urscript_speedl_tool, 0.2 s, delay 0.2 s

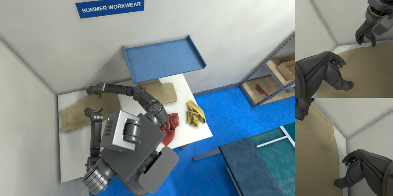R -400 1167 644, -11 97 22, -99 -13 7, 51, tips 13 7 105, 18 72 106, 3 71 105, -11 72 102, -23 73 91. L -373 1151 474, -2 94 33, 89 16 -42, 51, tips 12 -7 104, 18 -71 106, 4 -71 106, -11 -72 102, -23 -73 92. Base. Camera 1214, 5 88 47, 100 -6 0

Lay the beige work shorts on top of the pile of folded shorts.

speedl(in_tool([0.010, 0.004, 0.008, 0.12, 0.01, -0.30]), a=5) # right
rq_move(93) # right
set_thumb([0.000, 0.000, 0.000]) # right
set_index([0.000, 0.000, 0.000]) # right
set_middle([0.000, 0.000, 0.000]) # right
set_ring([0.000, 0.000, 0.000]) # right
set_little([0.000, 0.000, 0.000]) # right
speedl(in_tool([-0.049, 0.059, 0.016, -0.01, 0.02, -0.41]), a=5) # left
rq_move(92) # left
set_thumb([0.000, 0.000, 0.000]) # left
set_index([0.000, 0.000, 0.000]) # left
set_middle([0.000, 0.000, 0.000]) # left
set_ring([0.000, 0.000, 0.000]) # left
set_little([0.000, 0.000, 0.000]) # left
set_base([0.000, 0.000, 0.00])
